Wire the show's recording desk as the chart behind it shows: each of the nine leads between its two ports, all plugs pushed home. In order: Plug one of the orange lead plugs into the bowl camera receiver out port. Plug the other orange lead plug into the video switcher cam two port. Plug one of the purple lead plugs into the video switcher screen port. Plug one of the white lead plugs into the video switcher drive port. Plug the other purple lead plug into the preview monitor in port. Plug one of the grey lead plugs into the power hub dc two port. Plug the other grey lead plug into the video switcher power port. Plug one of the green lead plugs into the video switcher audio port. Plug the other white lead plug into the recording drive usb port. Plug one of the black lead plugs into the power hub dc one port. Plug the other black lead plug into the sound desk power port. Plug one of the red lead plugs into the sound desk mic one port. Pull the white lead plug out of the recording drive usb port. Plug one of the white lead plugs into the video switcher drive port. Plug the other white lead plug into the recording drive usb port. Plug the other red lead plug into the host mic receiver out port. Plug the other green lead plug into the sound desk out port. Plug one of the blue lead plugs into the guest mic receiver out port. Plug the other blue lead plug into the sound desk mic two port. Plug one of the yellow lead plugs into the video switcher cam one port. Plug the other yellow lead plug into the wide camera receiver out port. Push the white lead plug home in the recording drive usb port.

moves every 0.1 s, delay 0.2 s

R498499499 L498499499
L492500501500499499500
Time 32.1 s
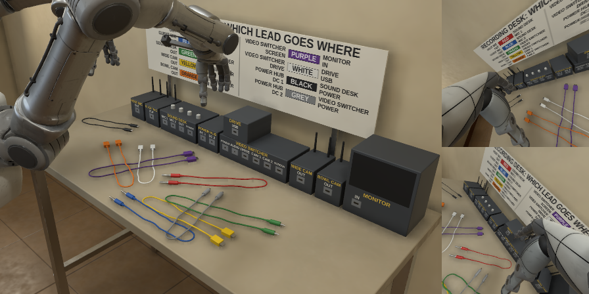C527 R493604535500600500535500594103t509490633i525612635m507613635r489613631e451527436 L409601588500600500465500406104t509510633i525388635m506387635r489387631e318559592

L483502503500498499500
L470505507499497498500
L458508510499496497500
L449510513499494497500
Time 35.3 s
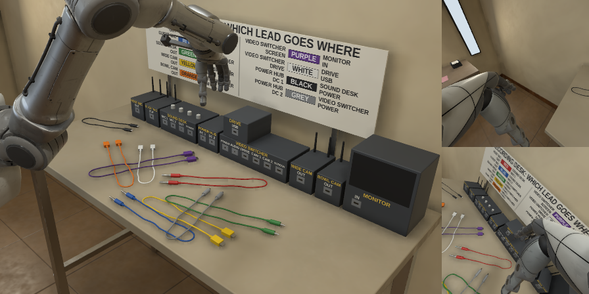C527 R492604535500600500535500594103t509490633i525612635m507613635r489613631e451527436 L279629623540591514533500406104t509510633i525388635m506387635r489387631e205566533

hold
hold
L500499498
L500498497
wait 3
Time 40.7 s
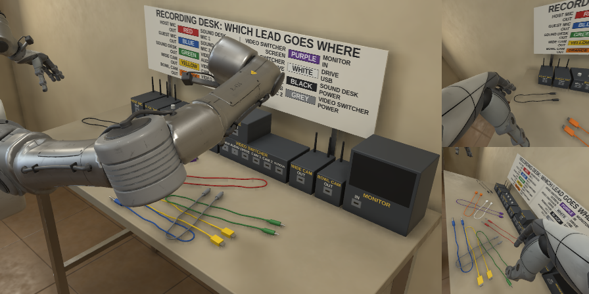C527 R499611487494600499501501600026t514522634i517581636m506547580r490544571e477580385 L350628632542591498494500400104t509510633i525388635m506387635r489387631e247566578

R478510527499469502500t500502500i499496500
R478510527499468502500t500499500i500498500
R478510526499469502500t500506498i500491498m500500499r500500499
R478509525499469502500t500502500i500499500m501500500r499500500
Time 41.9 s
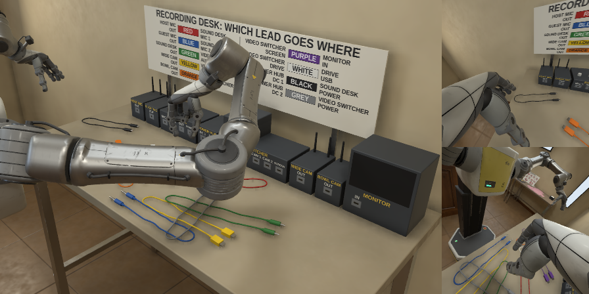C527 R474625519498599485403502525016t515528634i517573636m507547580r489544572e499606446 L350628632542591498495500400104t509510633i525388635m506387635r489387631e247565577

R478510525498470500500e493475550 Le501505502
R478509525498469500500e489475551
R479510525498470499500e486475549
R479510525499470499500e482473549
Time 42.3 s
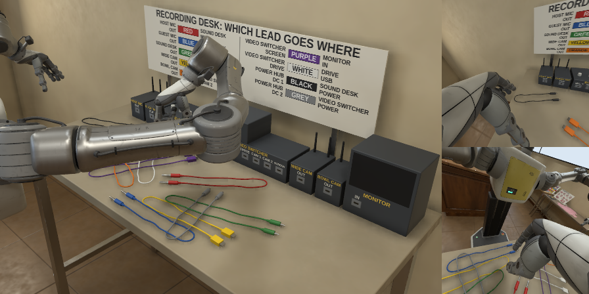C527 R465630530505598482402501480016t515528634i517573636m507547580r489544572e496596466 L350629632542591498495500400104t509510633i525388635m506387635r489387631e247566577

R479510525499469499500e477471551
R479509524499469499500e473470550
R479510524499469498500e469471548
R480510525499470498500e465472546
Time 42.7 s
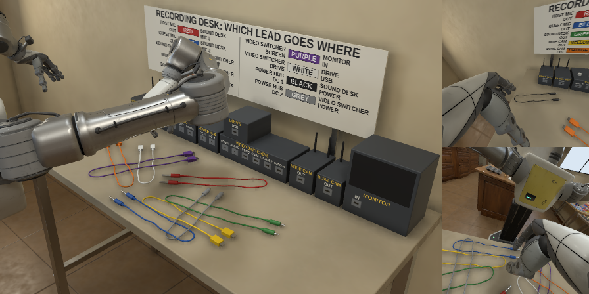C527 R457634541514598483420501440016t515528634i517573636m507547580r489544572e487584487 L350629632542591498495500400104t509510633i525388635m506387635r489387631e247566577

R480510526500470498500e461472545
R480509525500469498500e457472542
R481509525500468497500e454474539
R481509525500469497500e451475536
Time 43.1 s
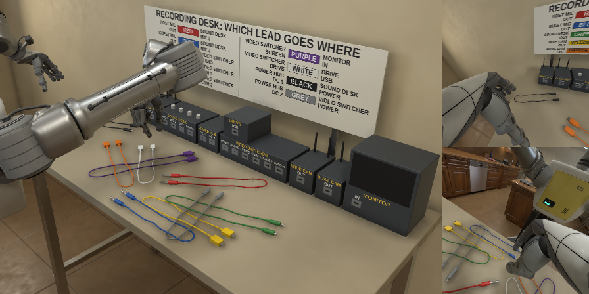C527 R449639552522597489454501411016t515528634i517573636m507547580r489544572e472572505 L350629632542591498495500400104t509510633i525388635m506387635r489387631e247566577

R481510525501469497500e453482532
R481510525501469498500e460493527
R482510525500469498500e466501523
R482510526500469498500
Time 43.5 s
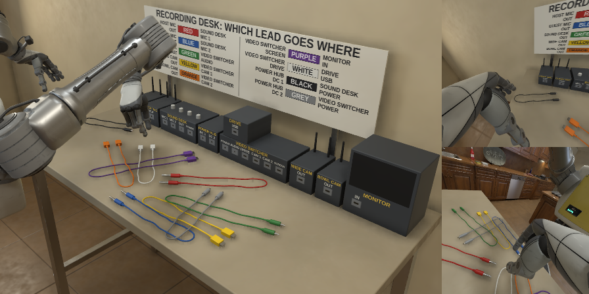C527 R441643564528596500497501400016t515528634i517573636m507547580r489544572e453565518 L350629632542591498495500400104t509510633i525388635m506387635r489387631e247566577

R482510525501469497500
R481510525501469498500
R481510525502469498500
R482510525503469498500
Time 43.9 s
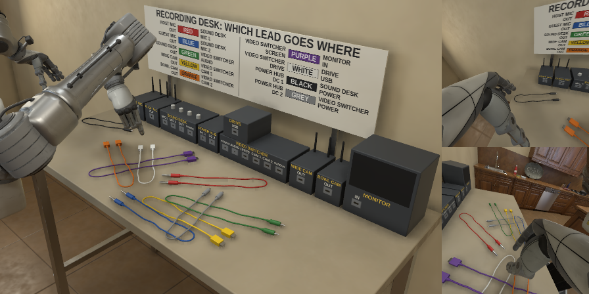C527 R434648576529595512540500408016t515528634i517573636m507547580r489544572e441565525 L350629632542591498494500400104t509510633i525388635m506387635r489387631e247566577

R482510525503469499500
R482510525503469500500
R482510525504469500500
R483510526504469500500
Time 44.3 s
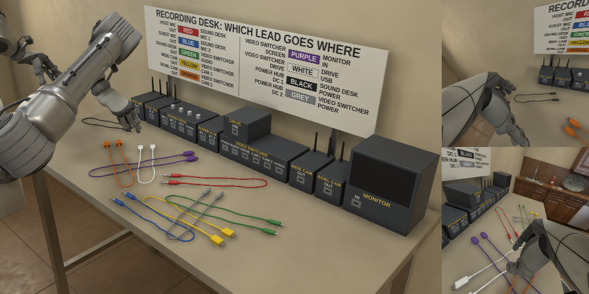C527 R426653588522594526576501435016t515528634i517573636m507547580r489544572e434565528 L350629632542591498494500400104t509510633i525388635m506387635r489387631e247566577

R483510526504469500500
R483509526504468500500
R483509525504468500500
R483509526503469500500
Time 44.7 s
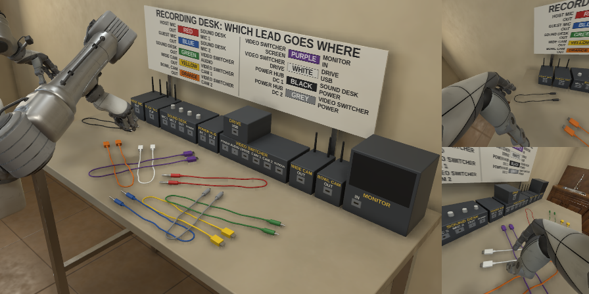C527 R419657599508593536597501474016t515528634i517573636m507547580r489544572e431565529 L350629632542591498494500400104t509510633i525388635m506387635r489387631e247566578

R483510526503469500500
R484512527504470500500
R485519524504474501500
R487524521503480501500
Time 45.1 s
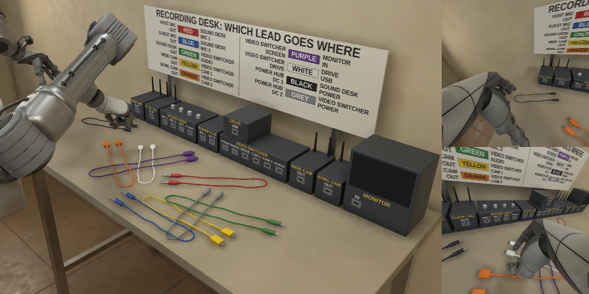C527 R412662611493592539598500518016t515528634i517573636m507547580r489544572e432567530 L350629632542591498494500400104t509510633i525388635m506387635r489387631e247566578

R491524514502487501500
R495520508502494501500
R497515503
R498510501
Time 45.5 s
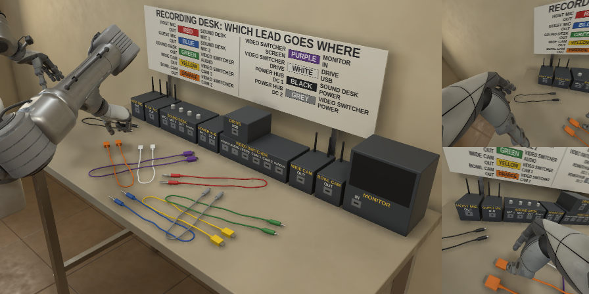C527 R407672618485591538592499538016t515528634i517573636m507547580r489544572e432575532 L350629632542591498495500400104t509510633i525388635m506387635r489387631e247566577

R499506500
R500504499
hold
hold
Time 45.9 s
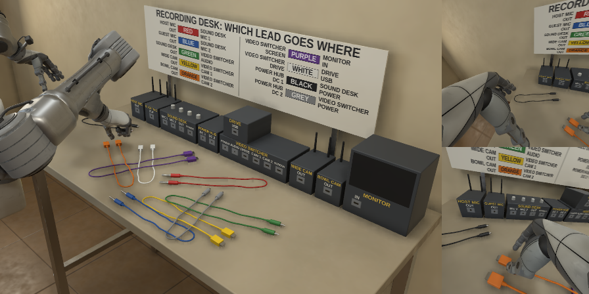C527 R407675619484591539592500538016t515528634i517573636m507547580r489544572e431578533 L350629632542591498494500400104t509510633i525388635m506387635r489387631e247566577

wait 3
R500498498
R500498497
hold
hold
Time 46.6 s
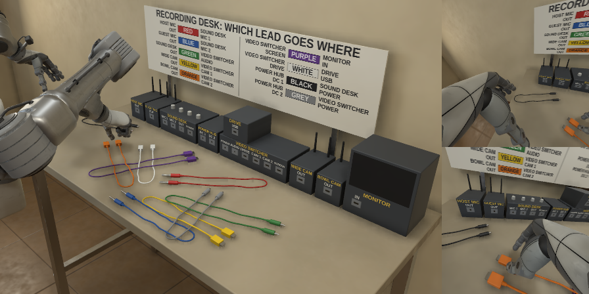C527 R407675619484591539592500538016t515528634i517573636m507547580r489544572e431578533 L350629632542591498494500400104t509510633i525388635m506387635r489387631e247566577

hold
R498506500500502500500
R497512502500504500500
R496515503e494522506
R498512503500502500500e500521503
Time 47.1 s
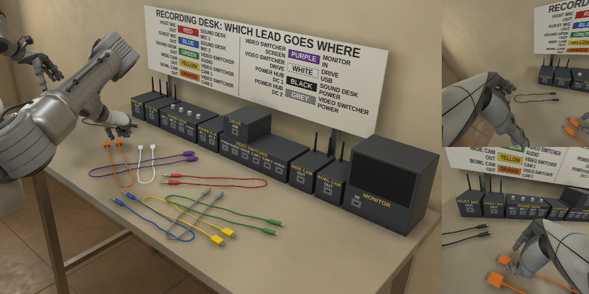C527 R406677619485591539593500537016t515528634i517573636m507547580r489544572e430581534 L350629632542591498494500400104t509510633i525388635m506387635r489387631e247566577

R498510502e501519502
R499507502e500516502
R499505501e502515501
R499503500e503512500
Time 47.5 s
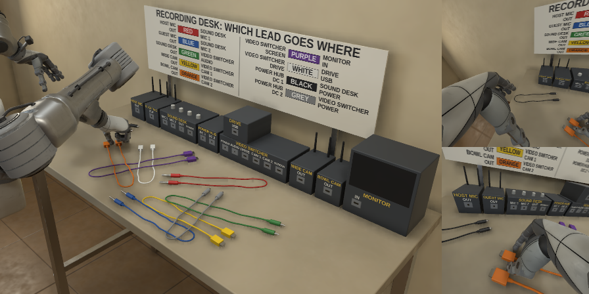C527 R405682621485591539594500534016t515528634i517573636m507547580r489544572e430587535 L350629632542591498495500400104t509510633i525388635m506387635r489387631e247566578

Re501510501
hold
hold
hold
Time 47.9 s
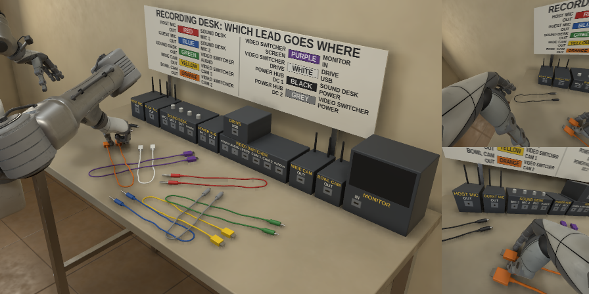C527 R405683621485591539594500534015t515529634i517573636m507547580r489544572e431590535 L350628632542591498494500400104t509510633i525388635m506387635r489387631e247566578

Rt500501500i499497499
Rt501504500i500494499
Ri500495500
Rt501504500i500496500
Rt501504500i500496500
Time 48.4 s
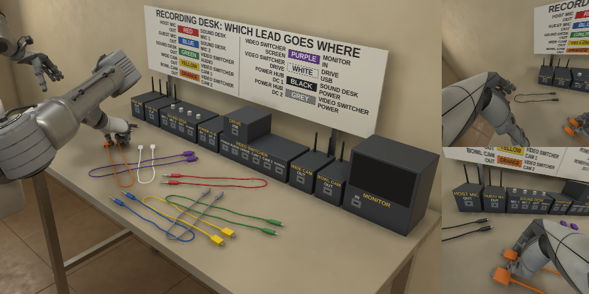C527 R405683621485591539594501534012t515530634i517569635m507547580r489544572e431590535 L350629632542591498494500400104t509510633i525388635m506387635r489387631e247566578

Ri500495500
Rt501505500
Rt501506499i501495499
Rt502518495i503485494m500500497r500500497
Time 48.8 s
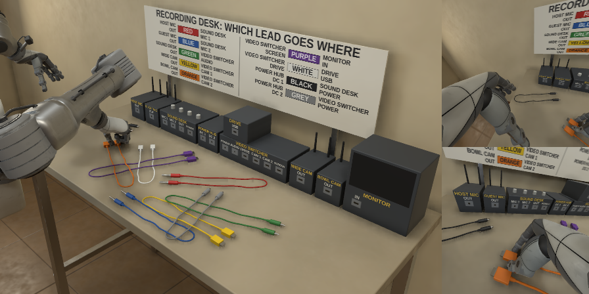C527 R405683621485591539594501534009t515531635i517566636m507547580r489544572e431590535 L350629632542591498494500400104t509510633i525388635m506387635r489387631e247566578

Rt503529489i505475488
Rt504532487i505473487m500500496r500500497
Rt503532487i505473487m500500497r500500497
Rt503531488m500500497r500500497
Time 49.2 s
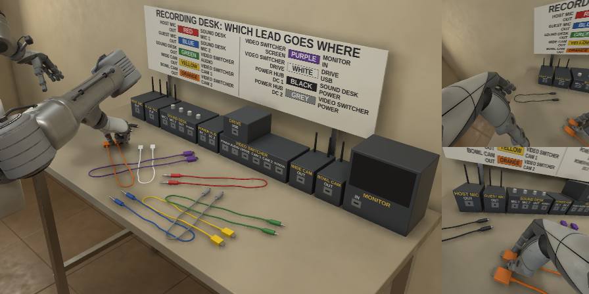C527 R405683621485591539594501534006t516533634i517564635m507547577r489544569e431590535 L350629632542591498494500400104t509510633i525388635m506387635r489387631e247566578

Rt503531488m500500497r500500497
Rt503530488i504472487m500500497r500500497
R502500499t503531488m500500497r500501497
R502494499t504531488m500500497r500501497
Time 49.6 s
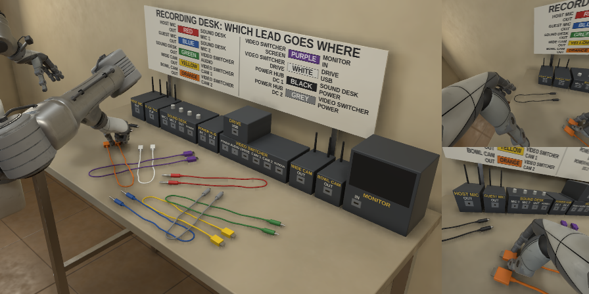C527 R405683621485591539594501534006t516533634i518564635m507547573r489544565e431590535 L350629632542591498494500400104t509510633i525388635m506387635r489387631e247566578

R502484498t504531488m500500497r500501497
R502472496t503528489i504475489m500500497r500501498
R505465490500501500500t502519494i503483494m500500497r500501498
R515470476500504500500t501516495i500486495m500501498r500501499
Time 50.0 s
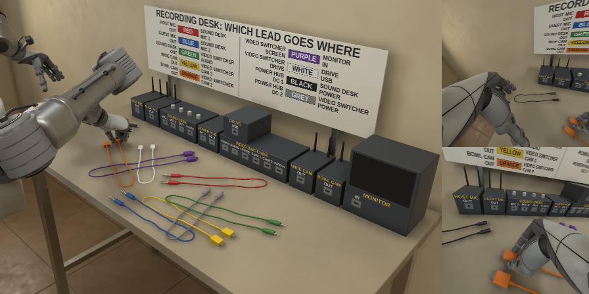C527 R406677621486591540594500534006t516533634i519564635m507548570r489545561e433585534 L350629633542591498494500400104t509510633i525388635m506387635r489387631e247566578

R525480463500507500500t502518494i498483493r500501499
R532488455500509500500t503522493i502479492
R534490452500509500500t503525491i504476490
R534491451499509500500t504527490i505474489
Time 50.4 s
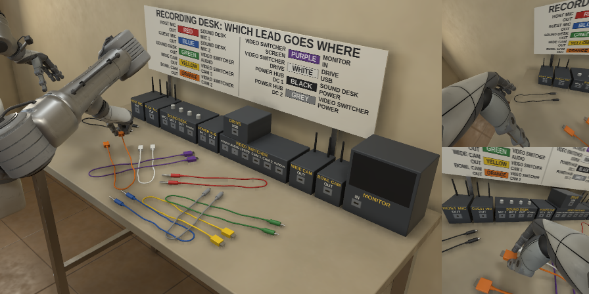C527 R415668608489590541597500526007t516534634i517565635m507548568r489546560e442574528 L350629632542591498494500400104t509510633i525388635m506387635r489387631e247566577

R533491451499509500500t504530488i506471487
R533491452499509500500t504530488
R533491452499510500500t504530488e522482477
R534491452499510500500t504530488
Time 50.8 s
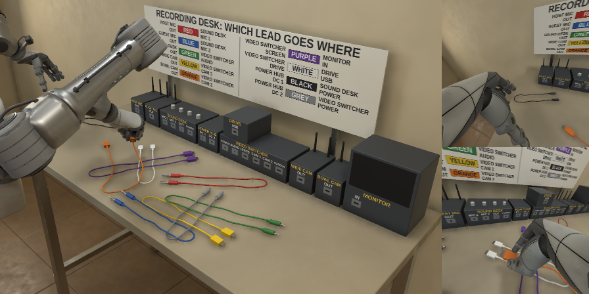C527 R429664589494590543599500514006t516534634i517565635m507548567r489547560e454565518 L350629632542591498494500400104t509510633i525388635m506387635r489387631e247566577

R533491451499509499500t504530488
R533491451498509499500t504530488
R534491451498510500500t504530488
R534491452499510500500t504530488
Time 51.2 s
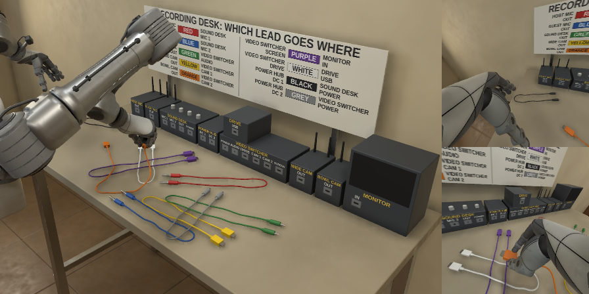C527 R443661570500590543600500501006t516534634i517565635m507548567r489547560e463558507 L350629632542591498494500400104t509510633i525388635m506387635r489387631e247566577

R534491452500510500500t504530488e520488466
R534492452499509500500t504530488e519488464
R536492453499510500500t504530488e520490461
R539494456499510500500t504530488e520494459
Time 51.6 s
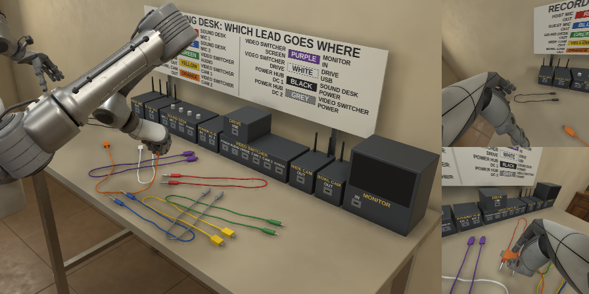C527 R457657550505590543599500488006t516534634i517565635m507548567r489547560e473553491 L350629632542591498494500400104t509510633i525388635m506387635r489387631e247566577

R542495459499510500500t504530488e519496457
R545497462499510499500t504530488e518498456
R547498466500510499500t503527490i505474489e516501457
R549500470500510500500t503524491i505477490e514503459
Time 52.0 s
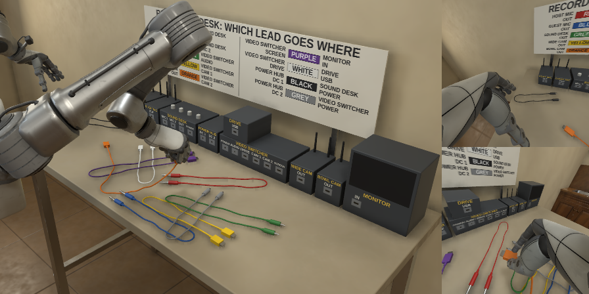C527 R474655534511591541597500474006t516534634i517565635m507548567r489547560e481551473 L350629632542591498494500400104t509510633i525388635m506387635r489387631e247566577

R551501474500510500500t502522492i504478491
R553503478499510499500t501513496i499486495
R555504481500510499500t502516495i495483493
R555506484500510500500t503520494i501481493e512519473
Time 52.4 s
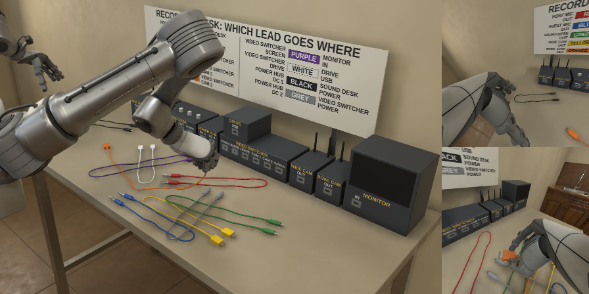C527 R496656523516591539592500461007t516534634i519565635m507548568r489547560e486553456 L350629632542591498494500400104t509510633i525388635m506387635r489387631e247566577

R555506486500509500500t504523492i504478491e511520477
R556507487500509499500t504526490i504476489
R556506488500509499500t504529489i504472488
R555506488500509499500t505530488i502471486
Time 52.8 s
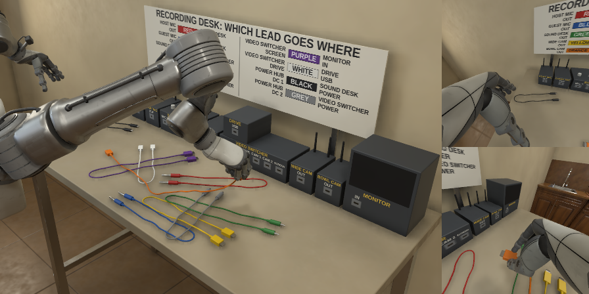C527 R519659517521591536586500449006t516534634i521564635m507548568r489547560e491559446 L350629632542591498494500400104t509510633i525388635m506387635r489387631e247566577

R555506488501509499500t505529488
R555507488501509499500t505530488i503471486
R555507489501509499500e505514509
R554508492500508499500e506518515
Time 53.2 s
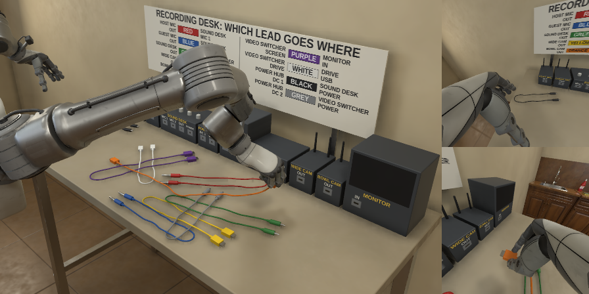C527 R543662513526591533579500438006t516534634i517564635m507548568r489547560e493565445 L350629632542591498494500400104t509510633i525388635m506387635r489387631e247566577

R551511496500507499500e506522519
R540517505500505499500
R529521514
R519519517501501499500
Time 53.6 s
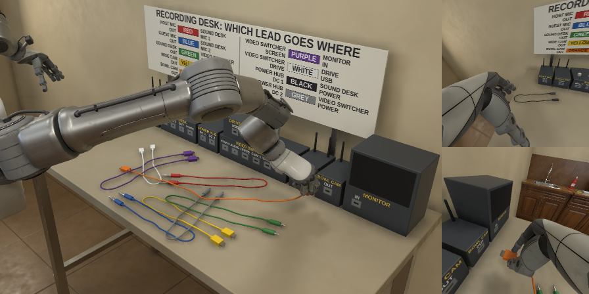C527 R564667511529591530572500431006t516534634i517564635m507548568r489547560e495574451 L350629632542591498494500400104t509510633i525388635m506387635r489387631e247566577

R513515515
R508509511
R505505509
R503502505t505527490i504475489
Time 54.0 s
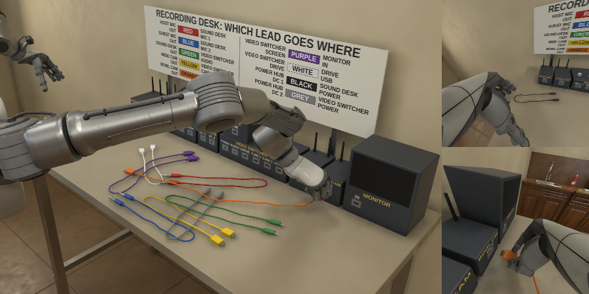C527 R571674517529591530571500430006t516534634i517564635m507548568r489547560e496582459 L350629632542591498494500400104t509510633i525388635m506387635r489387631e247566577

R502501503t504519494i502482493
Rt504514496i501487495
R500500500t504514496
Rt504514496i502487496
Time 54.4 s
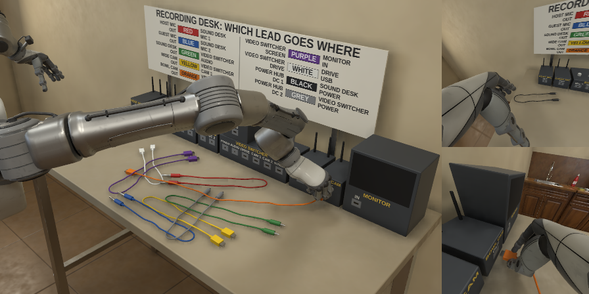C527 R572675519530591530571500430007t516533634i517565635m507548568r489547560e496584461 L350629632542591498494500400104t509510633i525388635m506387635r489387631e247566577

Rt504514496
hold
Rt504513496
Rt504513496
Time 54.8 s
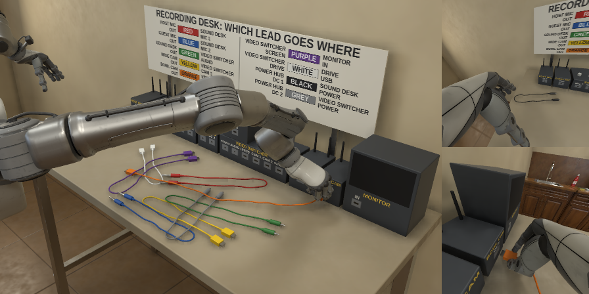C527 R572675519530591530571500430007t516534634i517566635m507548568r489547560e496584461 L350629632542591498494500400104t509510633i525388635m506387635r489387631e247566577

hold
R499499499
hold
hold
hold
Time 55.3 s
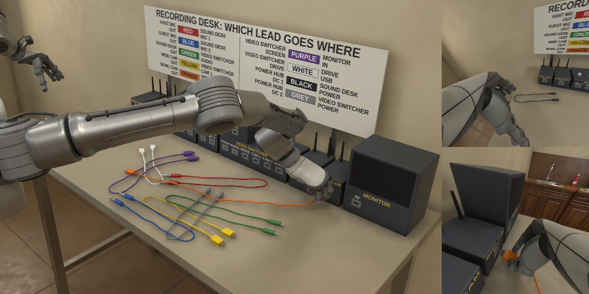C527 R572675519530591530571500430007t516534634i517566635m507548568r489547560e496584461 L350629632542591498494500400104t509510633i525388635m506387635r489387631e247566577

hold
R502499502499500500500
R504498505499500501500
R504499506
R504499505
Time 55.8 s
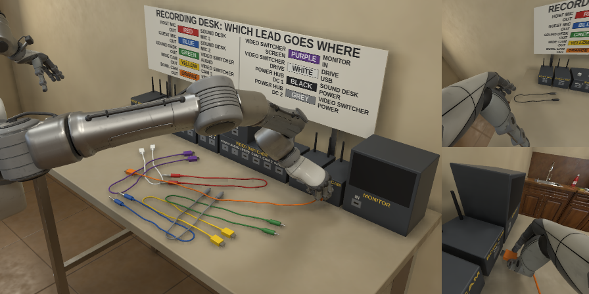C527 R573675520530591529571499430007t516534634i517566635m507548568r489547560e496585463 L350628632542591498494500400104t509510633i525388635m506387635r489387631e247566577

R503499503t503513497i502486495
R502498502t503513497
Rt504515496i503484494
Rt504519494i503482493
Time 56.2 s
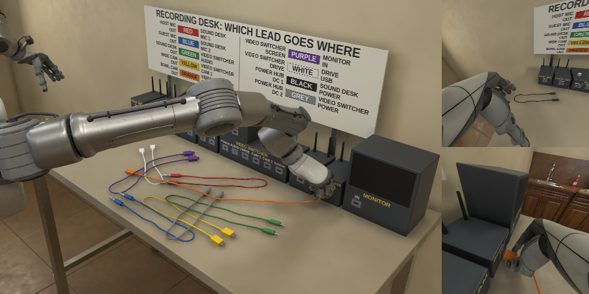C527 R574675522529591529571500430007t516533634i517565635m507548568r489547560e496586464 L350629632542591498494500400104t509510633i525388635m506387635r489387631e247566577

Rt504522493i503479492
Rt504525491i504477490
Rt505528490i505474489
R501500501501499499500t505530488i506471487
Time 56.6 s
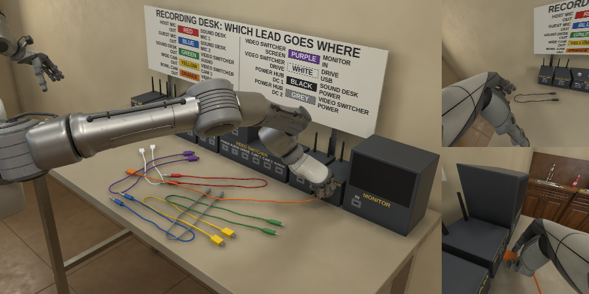C527 R574674522529591529571500430007t516533634i517564635m507548568r489547560e496586465 L350629632542591498494500400104t509510633i525388635m506387635r489387631e247566577

R503500503t505530488
R504500504501499499500t505530488
R505500505501499499500t505530488
R504501505
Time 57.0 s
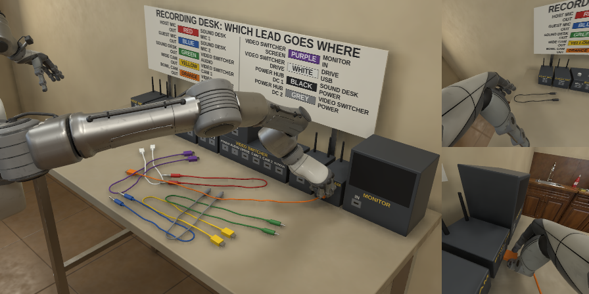C527 R575674522529591530572500430006t516534634i517565635m507548568r489547560e496587465 L350628632542591498494500400104t509510633i525388635m506387635r489387631e247566577

hold
hold
R501500501
hold
